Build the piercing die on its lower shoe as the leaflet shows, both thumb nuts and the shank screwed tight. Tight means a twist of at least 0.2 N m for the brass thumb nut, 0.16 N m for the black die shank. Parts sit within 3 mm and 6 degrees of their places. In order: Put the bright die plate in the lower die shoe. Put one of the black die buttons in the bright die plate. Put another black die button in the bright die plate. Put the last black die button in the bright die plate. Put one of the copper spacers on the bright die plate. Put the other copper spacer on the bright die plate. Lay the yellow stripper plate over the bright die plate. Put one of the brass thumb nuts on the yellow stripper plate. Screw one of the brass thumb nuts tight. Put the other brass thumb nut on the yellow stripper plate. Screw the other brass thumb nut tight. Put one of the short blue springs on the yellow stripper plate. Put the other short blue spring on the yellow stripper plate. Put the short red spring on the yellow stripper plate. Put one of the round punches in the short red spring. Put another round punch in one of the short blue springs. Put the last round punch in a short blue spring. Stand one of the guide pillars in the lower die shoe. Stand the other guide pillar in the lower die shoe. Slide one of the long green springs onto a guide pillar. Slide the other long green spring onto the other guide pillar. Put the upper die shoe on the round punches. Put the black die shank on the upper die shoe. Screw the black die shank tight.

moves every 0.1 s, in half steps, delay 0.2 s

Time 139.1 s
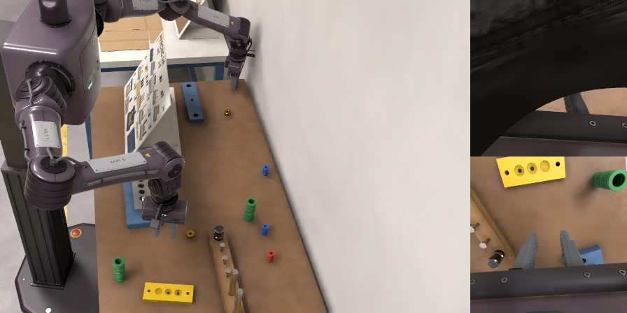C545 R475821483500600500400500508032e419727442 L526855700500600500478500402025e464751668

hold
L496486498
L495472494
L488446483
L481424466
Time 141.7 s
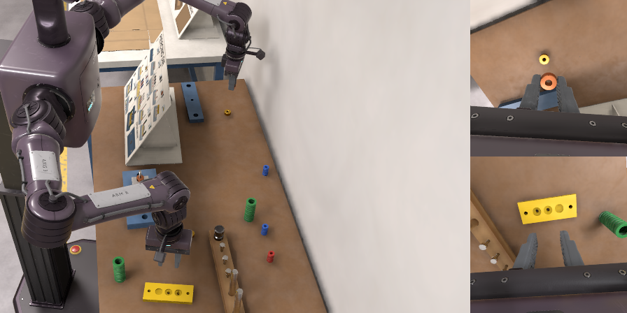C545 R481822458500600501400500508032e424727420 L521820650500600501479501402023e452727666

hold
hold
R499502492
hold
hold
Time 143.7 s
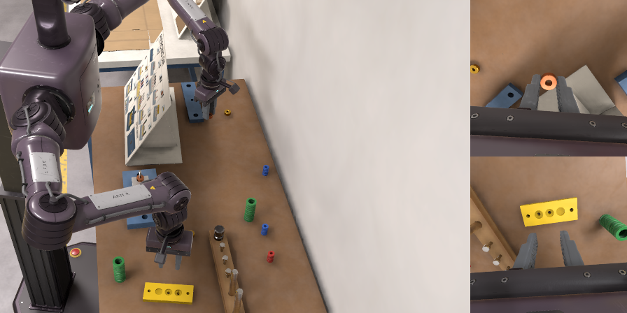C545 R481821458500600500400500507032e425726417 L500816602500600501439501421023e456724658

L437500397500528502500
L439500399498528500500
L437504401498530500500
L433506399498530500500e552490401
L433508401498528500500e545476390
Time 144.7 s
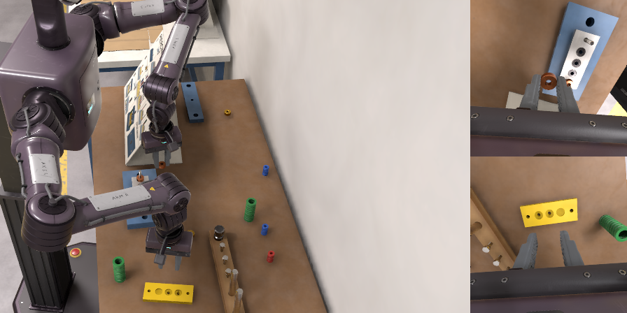C545 R481821458500600500400500508032e425727417 L464821543500600501405500467023e484720606

L458548449498516500500
L478542476498508500500
L492524495
L496508502
L498500504
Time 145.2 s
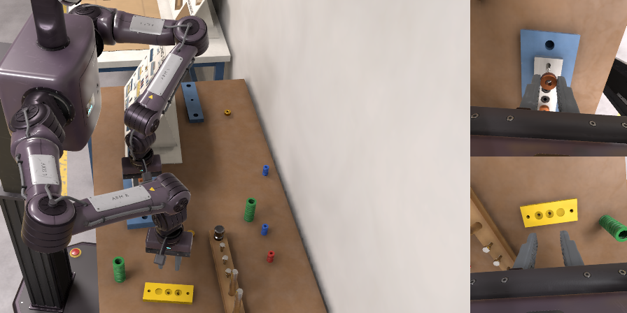C545 R481821458500600500400500508032e425727417 L454832530500600500402500479023e484729589

hold
hold
hold
hold
hold
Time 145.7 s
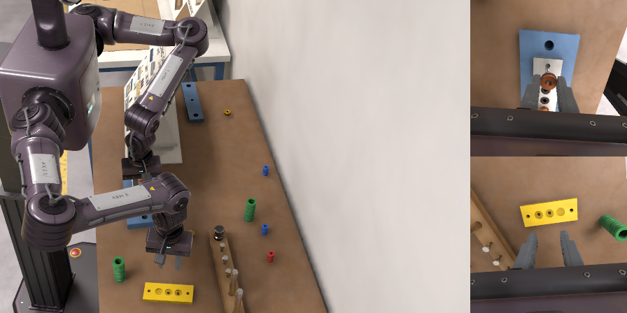C545 R481821458500600500400500507032e425727417 L454832530500600500402500479023e484729589

L498500504
L500500504
L500500504500502500500
hold
hold
hold
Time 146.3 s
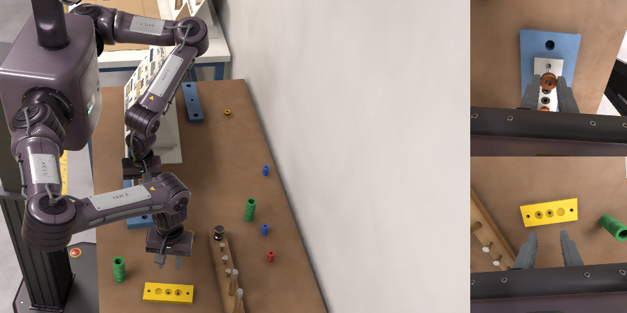C545 R481821458500600500400500507032e425727417 L455832530500600500402500480023e484729589

L498502500
L498508500500498498500
L498510500
L498506500
L498504502
L498504502
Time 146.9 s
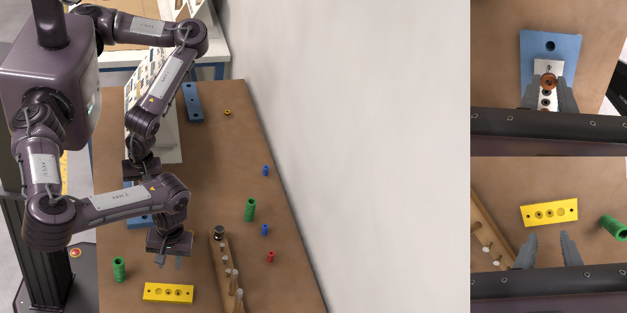C545 R481821458500600500400500507032e425727417 L455834530500600500402500479023e484731588

L498504502
L498502502
L498502502e500496498
L498506502e500500498
L498510502e500506498
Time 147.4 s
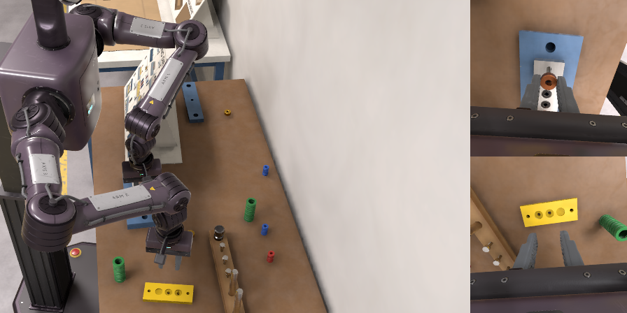C545 R481821458500600500400500507032e425727417 L455835530500600500402500479023e484731588

L498510502e500508496
L498510502e500506496
L498510502e502508498
L498510502e502506498
L498510504
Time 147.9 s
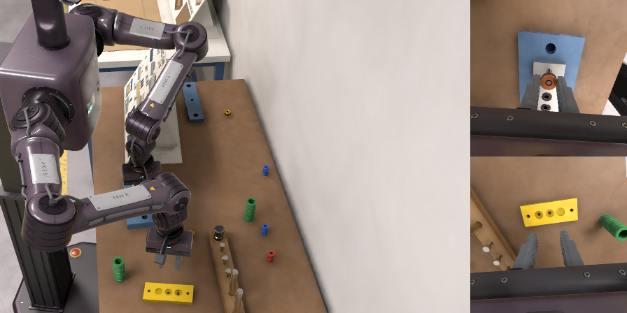C545 R481821458500600500400500507032e425726417 L455838530500600500402500479023e484733587

L498510502
L498510502
L498510502
L498510502
L498510502
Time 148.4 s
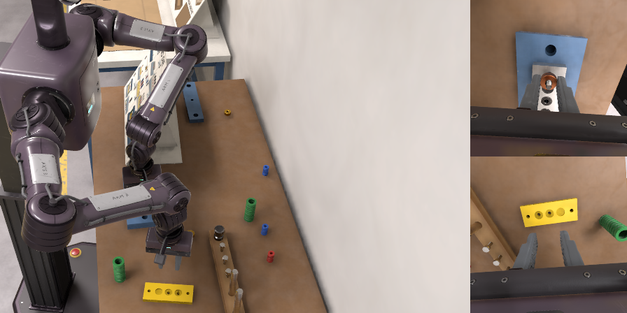C545 R481821458500600500400500507032e425726417 L455841530500600500402500479022e484734587

L498510502
L498508502
L498508502
L498506504
hold
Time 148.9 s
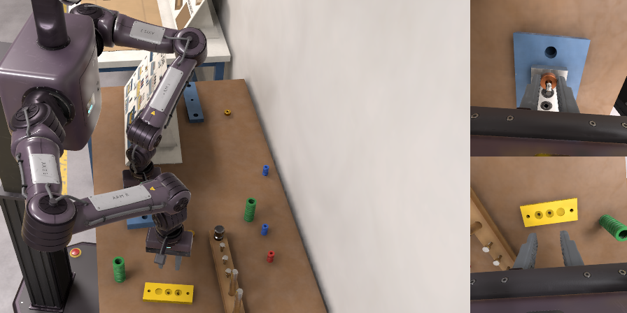C545 R481821458500600500400500507032e425726417 L455844530500600500402500479022e484736586

hold
R498498502500500500538 L498500502500500500510
hold
hold
hold
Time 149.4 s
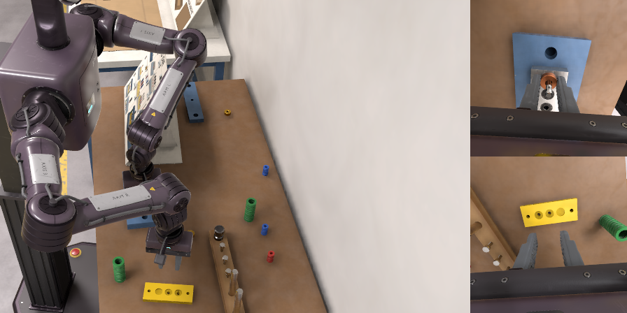C545 R481821458500600501400500507032e425726417 L455845530500600500402500479022e484737586

hold
hold
hold
hold
R498504502500490500500 L498496502
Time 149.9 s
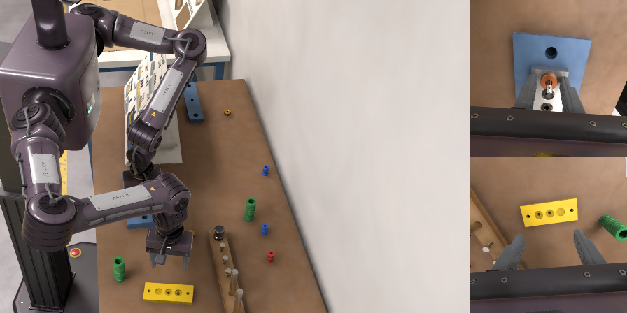C545 R481821458500600501400500507070e425726417 L455845530500600500402500479032e484737586

R496522504500460500500 L498488502
R496538504500430500500 L498478502
R498544504500418498500 L498464502
R498546504500414498500 L504446506
R496546504500412500500e516524505 L521422514e503442530
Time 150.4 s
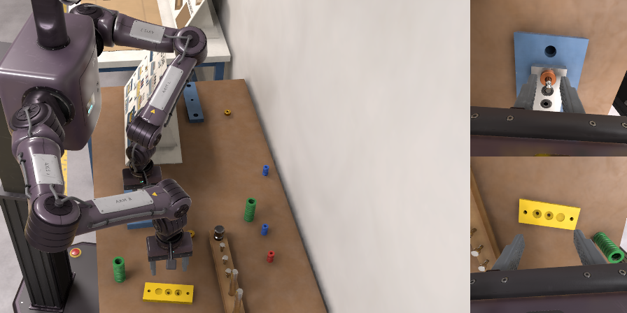C545 R481828458500600501404500470070e427727417 L455842530500600500402500479032e484736587

R496546504500412498500e514526505 L542408527
R496546504500412498500e516518505 L566420543
R498546504500412498500 L583440559
R498544504500416498500 L592458572
R496534504500432498500e511518507 L589472581
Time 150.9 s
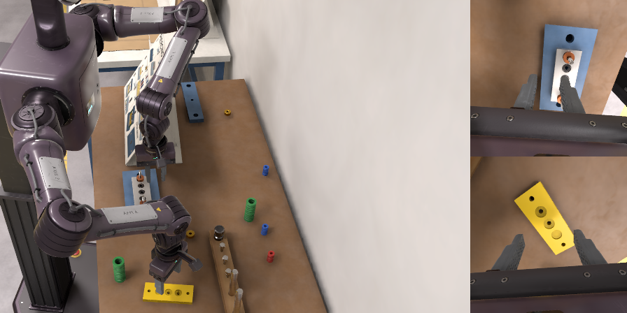C545 R480841458500600501459500409070e431732419 L467821537501600500402500479032e484721599

R496518502500464500500e506514503 L582482589
R496504500500490500500e504504502 L572488596
Re504500502 L559496605
R498496502 L548502614
L534506620
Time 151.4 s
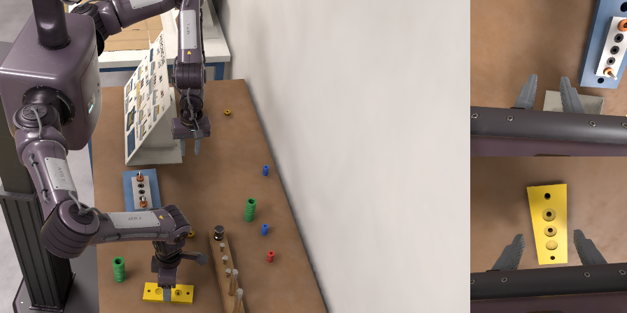C545 R480848459500600500498500400070e433735420 L490815561500600500402500479032e478714625

L522510623e449504581
L508512624e442506575
L498514621e434522578
L486516618e426538578
L481514608
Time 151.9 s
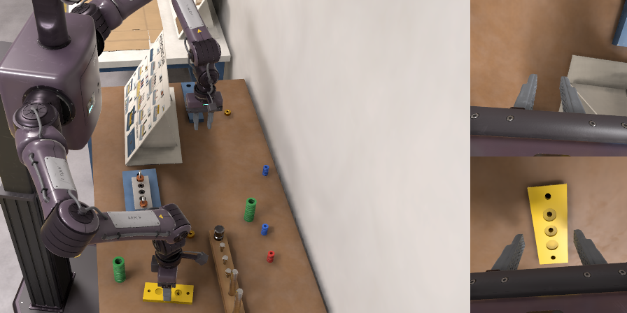C545 R480848459500600500498500400070e433735420 L496819598500600499402500479032e459717654

L481512582
L484508553
L492502523
hold
hold
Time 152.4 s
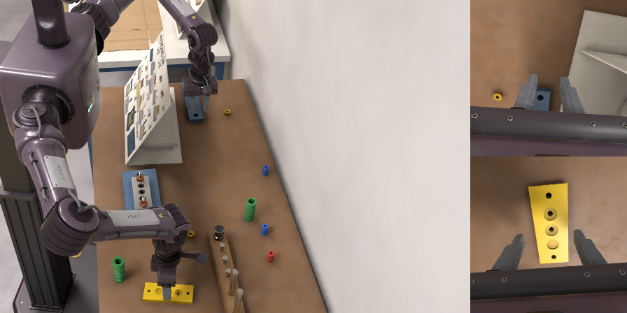C545 R480848459500600500498500400070e433735420 L492821617500600499402500479032e445723666

hold
hold
hold
hold
R498498500
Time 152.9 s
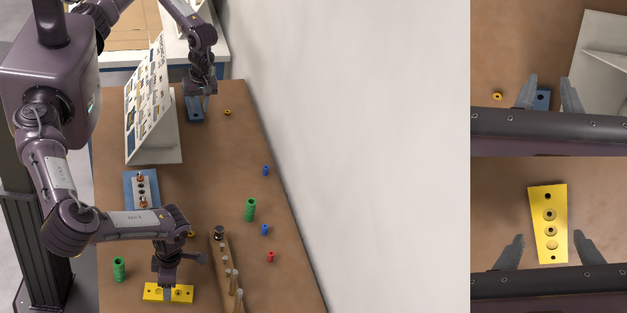C545 R480848459500600500498500400070e433735420 L492821617500600500402500479032e444724666

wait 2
R498508498
R498518498
R498526498
R498530498
R498526498
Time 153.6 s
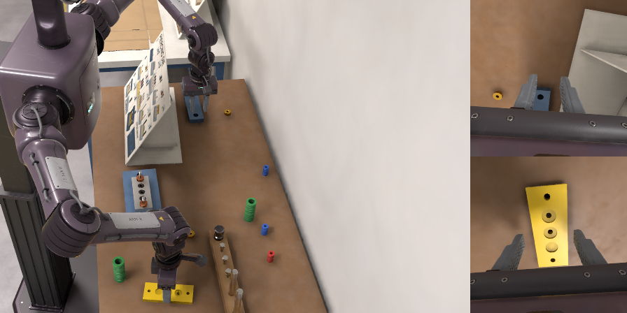C545 R480851459500600500498500400070e435737420 L492821617500600500402500479032e445724666

R498516498
R498508498
hold
hold
L498498500
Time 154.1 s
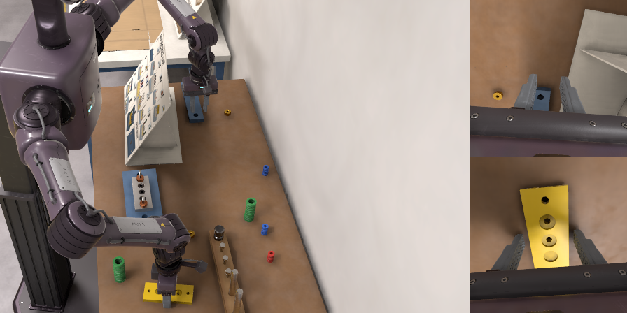C545 R480856458500600500498500400070e436738421 L492821617500600500402500479032e445724666

R498498500500500498460
R498498500500500500460
R498498500500500500460
hold
R498498500500500500460
R498498502500500500490
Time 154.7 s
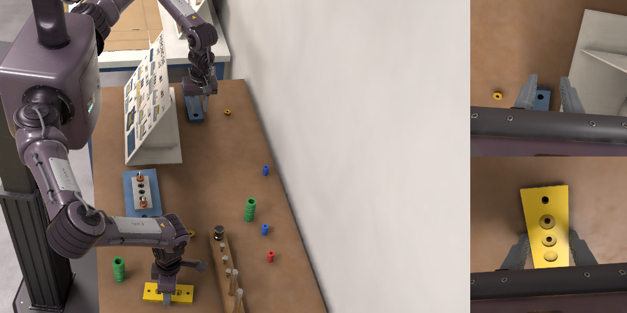C545 R480856458500600500498500400054e436738421 L492821617500600500402500479032e445723666

R498496502500500500490
R498486502500500500490
R497474506500502500500
R493458537500516500500
R488444571500532500500
R490444601500544498500
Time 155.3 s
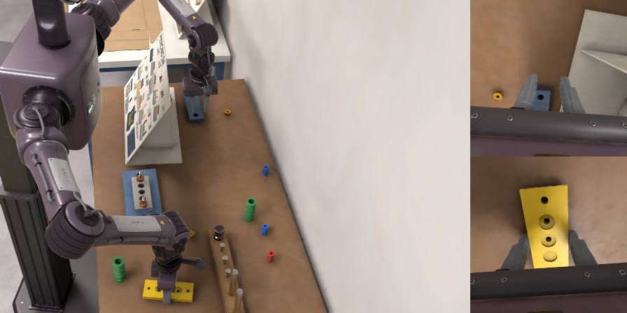C545 R480853460500600500495500400054e435738421 L493821617500600500402500479032e444724666

R492454619500552500500
R491462627500556502500e581506555
R493466627500556500500e584506565
R491468627500558500500e580512574
R487470628500558500500e579510586
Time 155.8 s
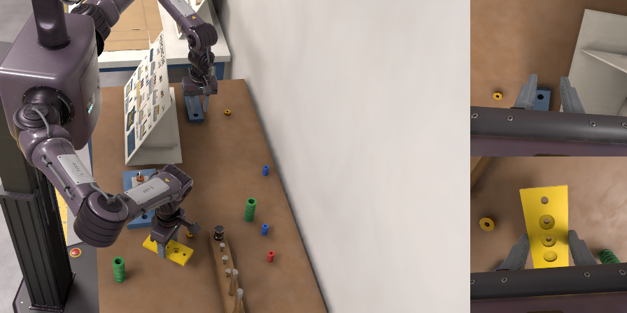C545 R477840493500600500446500416054e452738432 L493821617500600500402500479032e444724666

R479470626500558500500e579492600
R472470623500558500500e572478610
R466472617500556500500e560472613
R459476608500552500500e543476611
R461480582502542500500e529484588 Le510496495
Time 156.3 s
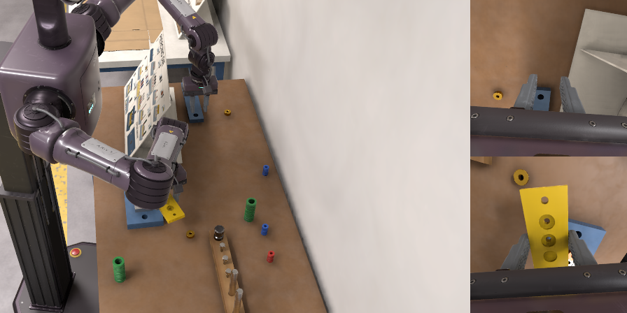C545 R471833528500600499410500457054e472736461 L493822617500600500402500479032e444725666

R469486555502530500500e515478563 Le506504498
R482492522e507482532
R494492504e501492512
Re500500500
hold
